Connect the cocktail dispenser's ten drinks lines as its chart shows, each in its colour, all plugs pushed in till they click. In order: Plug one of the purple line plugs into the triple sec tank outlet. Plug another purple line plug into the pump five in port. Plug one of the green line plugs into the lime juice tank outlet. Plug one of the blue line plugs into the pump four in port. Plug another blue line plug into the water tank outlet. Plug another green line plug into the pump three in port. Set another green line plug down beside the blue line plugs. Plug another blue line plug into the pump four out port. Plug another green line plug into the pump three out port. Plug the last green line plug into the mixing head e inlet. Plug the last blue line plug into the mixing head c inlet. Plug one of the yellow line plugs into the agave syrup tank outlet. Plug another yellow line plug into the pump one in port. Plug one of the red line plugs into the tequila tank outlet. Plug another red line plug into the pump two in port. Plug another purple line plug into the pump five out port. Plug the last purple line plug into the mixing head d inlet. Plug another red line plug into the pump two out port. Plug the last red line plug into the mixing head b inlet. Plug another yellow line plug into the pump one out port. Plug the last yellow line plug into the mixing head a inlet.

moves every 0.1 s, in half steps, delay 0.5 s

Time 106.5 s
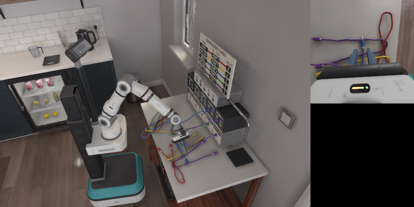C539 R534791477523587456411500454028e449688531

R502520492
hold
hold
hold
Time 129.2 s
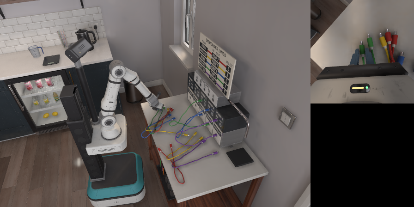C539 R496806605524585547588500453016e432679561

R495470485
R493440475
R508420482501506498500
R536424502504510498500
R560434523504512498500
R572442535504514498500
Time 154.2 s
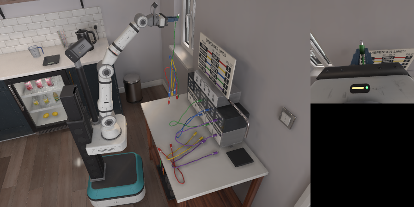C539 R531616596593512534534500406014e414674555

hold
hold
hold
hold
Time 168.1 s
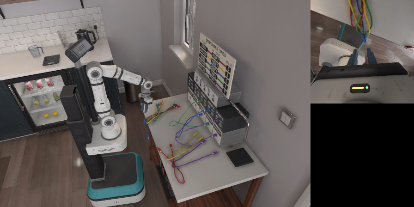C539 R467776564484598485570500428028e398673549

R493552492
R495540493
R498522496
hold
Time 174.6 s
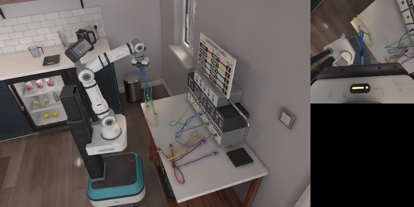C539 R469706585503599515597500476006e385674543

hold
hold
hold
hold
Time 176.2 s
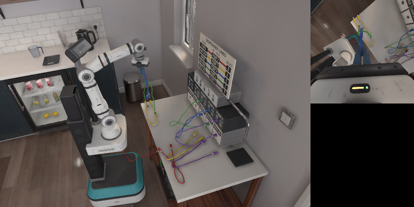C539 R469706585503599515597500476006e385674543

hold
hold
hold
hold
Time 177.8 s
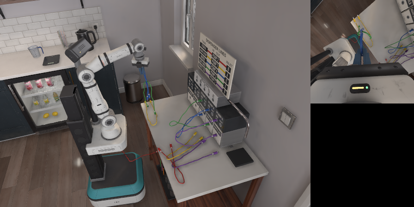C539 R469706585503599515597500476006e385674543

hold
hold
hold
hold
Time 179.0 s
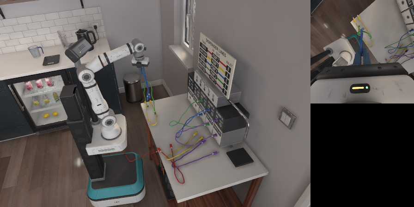C539 R469706585503599515597500476006e385674543

hold
hold
hold
hold
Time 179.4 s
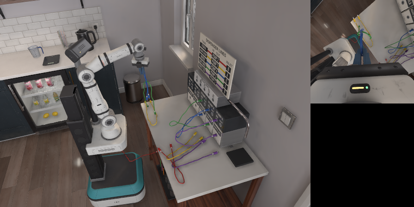C539 R469706585503599515597500476006e385674543

hold
hold
hold
hold
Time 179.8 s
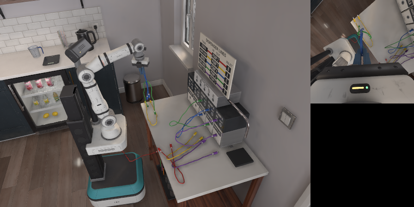C539 R469706585503599515597500476006e385674543

hold
R512494507500502500500
R525490512503504499500
R540486518503504499500
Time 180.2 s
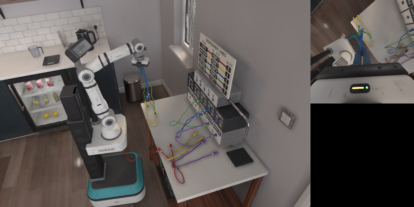C539 R469706585503599515597500476006e385674543

R546486520503506499500
R554482526505508499500
R563480531505510499500
R572480535506510497500
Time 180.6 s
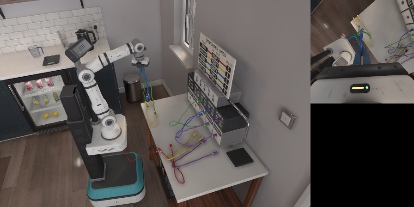C539 R469705586504599515597500475006e385674543

R577484539506512497500
R580488541506512497500
R579490543506512497500
R581494544506512497500
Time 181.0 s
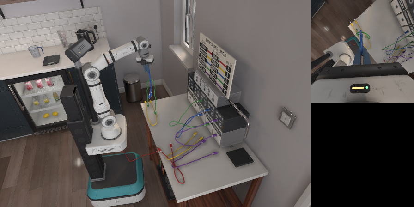C539 R478702590505599516596500471006e394673547

R579498543507512495500
R574500540506510497500
R566502538506510497500
R557502533506508497500
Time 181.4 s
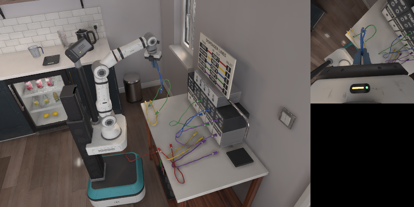C539 R493699597507598520593500464006e408674553

R547500527505508496500
R535500520504506498500
R524500514
R514500508
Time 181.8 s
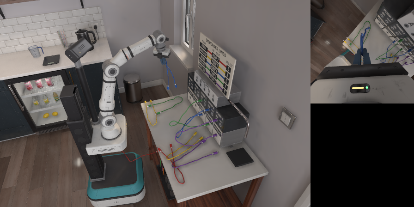C539 R509698605511597523590500457006e423677559

R509498505
R503500502
hold
hold
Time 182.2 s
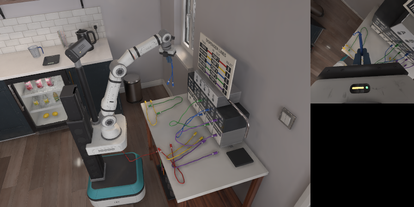C539 R519698611514596525588500452006e433680564

hold
hold
hold
hold
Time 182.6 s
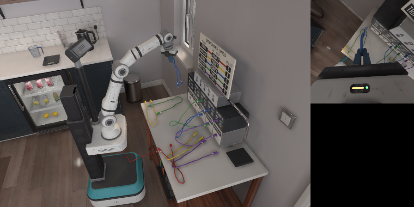C539 R522699612514596525588500452006e435681565

hold
hold
R512506484500516500500
R526514467500530500500
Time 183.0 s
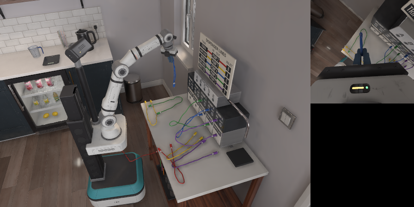C539 R521699612514596525588500452006e435681565

R535520455499538502500
R536520454499538502500
R535522455497540501500
R534524453497542501500
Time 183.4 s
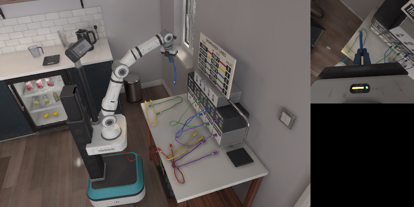C539 R521699612514596525588500452006e435681565

R531532453496542502500
R529542457498540503500
R525554461498538503500
R518564464498534503500
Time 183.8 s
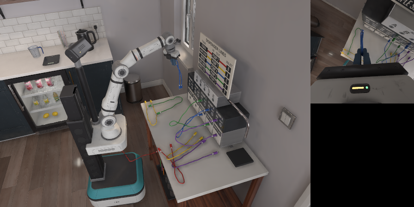C539 R527702605518596521574501433006e436681563

R507576472497528505500
R495586476497524505500
R480588479497518505500
R465584480496512507500
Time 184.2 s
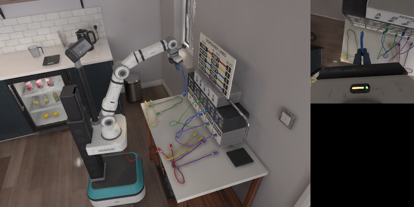C539 R534709596521597514552501415006e437681561

R450576478498506508500
R441572478497504510500
R433568475497502510500
R429564475497502512500
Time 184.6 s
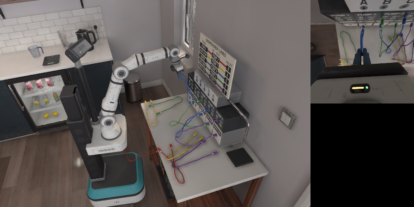C539 R536723590520598508533501406006e435681560

R427564474497500512500
R427566474497500512500
R431570476496500511500
R435572476496500511500
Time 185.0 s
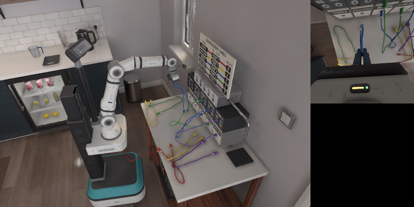C539 R527740585516599505527500404006e428678558

R440574477496500511500
R441576478497500512500
R446580478497500512500
R447582479496500511500
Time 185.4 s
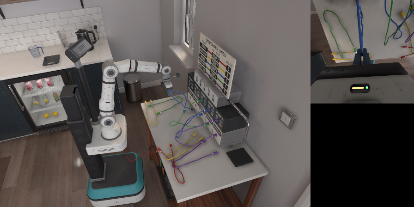C539 R513753580508600503527501404006e420676555

R453584482497500510500
R456584484497500510500
R463584484498500508500
R470580488498500508500
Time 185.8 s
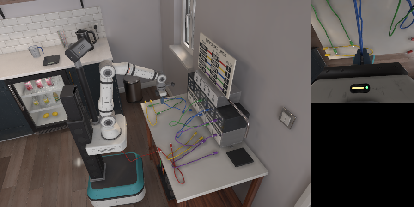C539 R500768576500600500526500404006e416675554

R477568491
R485554494500500504500
R491536495
R497520498
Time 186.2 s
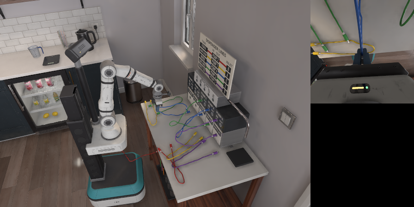C539 R490785572493600498527500404006e419675554

R498508499
hold
hold
hold
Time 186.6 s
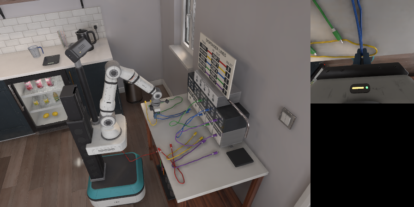C539 R486799570489599497526500404006e426677556

R500500500500500500523
hold
hold
hold
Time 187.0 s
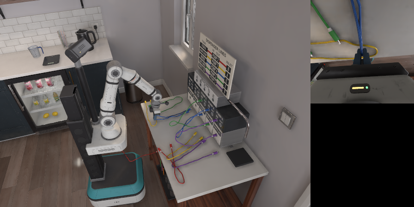C539 R485802570489599498526501404006e428678556

hold
hold
R500482500
R500452500
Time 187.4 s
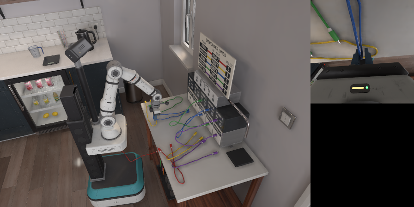C539 R485802570489599498526501404018e428678556

R508422502500498496500
R524408507502496489500
R556426516507494476500
R595466527514490460500
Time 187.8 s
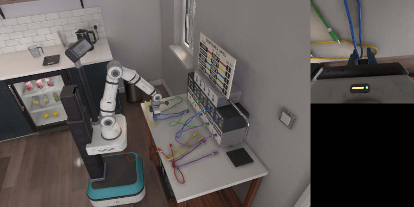C539 R485802570488599498526501404029e428678556

R625500535519486446500
R637512539520486442500
R634512540520488445500
R629514540519490455500
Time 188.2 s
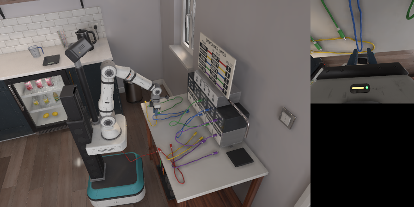C539 R488787571494600498528500404029e419675554

R623520539513492469500
R616524539507496481500
R597524535504498489500
R576520528
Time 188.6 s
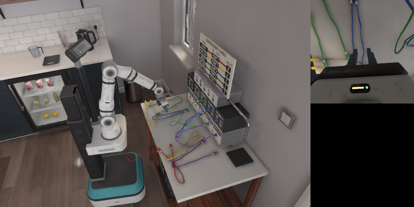C539 R512786578528595511536500407029e421676554

R550514517
R526506510
R509502505
R502500501
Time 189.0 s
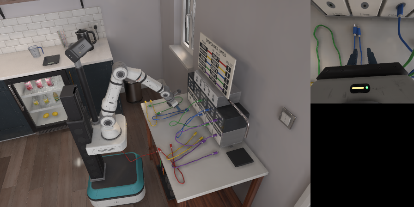C539 R536789585544587519541500409029e436680557

hold
hold
hold
R498520499500498500506
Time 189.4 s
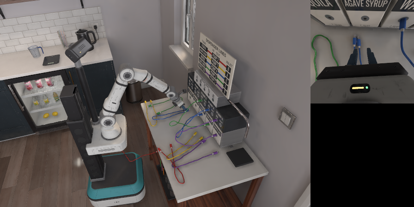C539 R545792588546587520541500409029e445685560

R497540501
R497548501499498502500
R498540503500498500500
R499534502500498500500
R500532500
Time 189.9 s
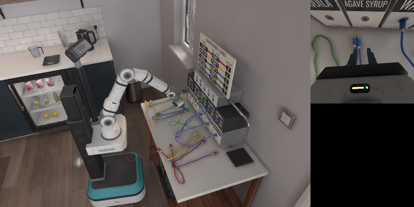C539 R545792588546586521541500409029e446685560

R500524500
R499514502
R499508509
R499504518
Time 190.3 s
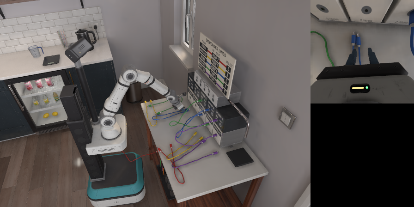C539 R545801589545587521543500410035e450688561

R499500530
R503496532
R515498513
R527500493
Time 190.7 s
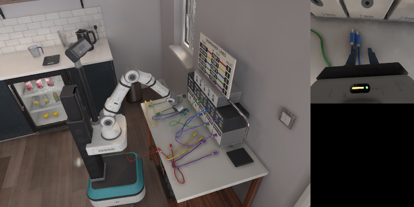C539 R545805589545587521543500410035e453690562

R534502494
R533504507
R523504513
R512502507
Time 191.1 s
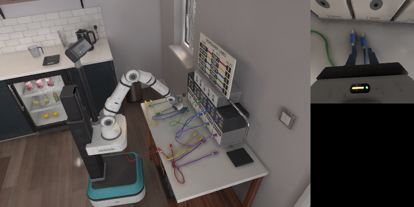C539 R545805594545587521543500410035e453690564

hold
hold
hold
hold
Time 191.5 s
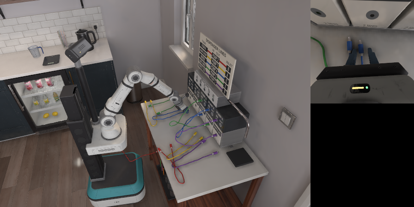C539 R552806594545587521543500410035e457693564

R500500500500500500466
hold
hold
hold
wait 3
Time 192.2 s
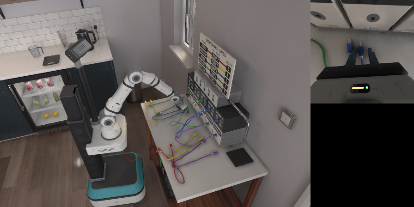C539 R553806595545587521543500410034e458694565

hold
R485470494
R473438487
R468404484
R473396487
R482388494502500497500
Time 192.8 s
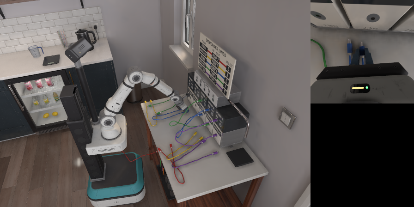C539 R553806595545587521543500410015e458694565

R491382499504502493500
R497380505507502488500
R499382509508504486500
R499382509508504482500
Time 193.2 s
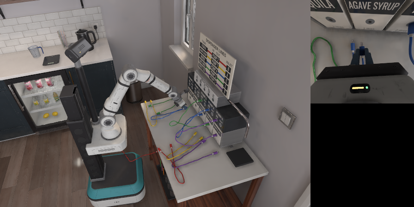C539 R548793592545587521543500410015e450688563

R499380509508504482500
R499380509508504482500
R499380509507502483500
R498380508507502483500
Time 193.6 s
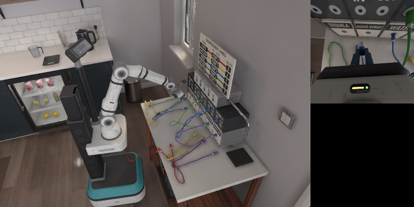C539 R546770593551583523542500409015e437681559

R497380505506502485500
R495382504506504485500
R495382504506504485500
R494380503506502485500
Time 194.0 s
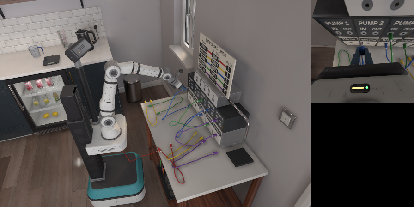C539 R546746594561575526539500408015e425677556

R493380500505502487500
R493380500505502487500
R495382501504502489500
R492382502504502489500
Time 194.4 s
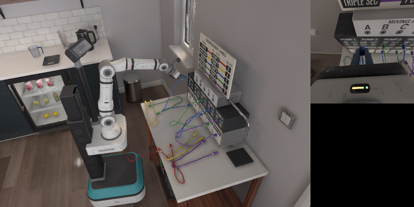C539 R545722595569567528537500407015e416675554

R491382504505502487500
R487380511505504487500
R483380513505504487500
R482382515504502489500
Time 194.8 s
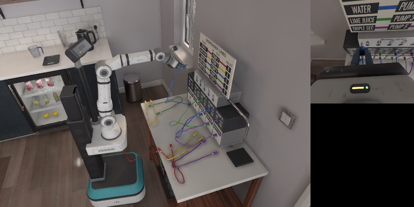C539 R543698596575559529536500407015e411674553

R480382514505500487500
R480382511504498489500
R482390508503498490500
R483412502503492495500
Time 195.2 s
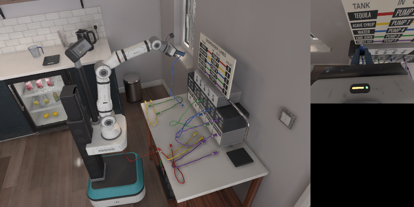C539 R541674597580552529534500406015e410674553

R483446497500488500500
R482506487498488508500
R483560481493496517500
R484590472492504518500
